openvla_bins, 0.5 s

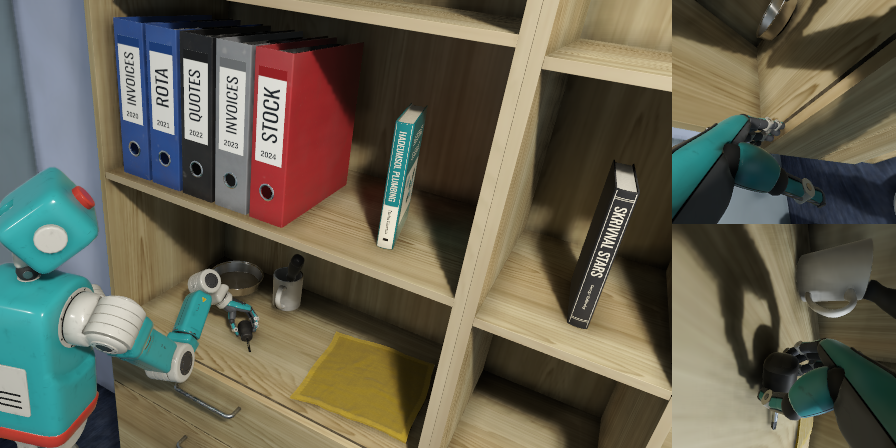R -227 264 1317, 19 98 7, 79 -19 58, 29, tips 10 13 82, 14 53 83, 2 51 83, -8 48 81, -18 48 73. L -499 260 1234, -11 89 43, -16 41 -90, 63, tips 10 8 81, 14 -69 82, 3 -70 83, -8 -70 80, -19 -69 68. Camera 849, 11 -89 -44

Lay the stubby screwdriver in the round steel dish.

128 128 128 128 128 128 56 128 129 128 128 127 128 128 127 128 128 126 128 128 128 128 128 128 128 128 128 128 255 128 128 128 128 128 128 128 128 128 128 128 128 128 128 128
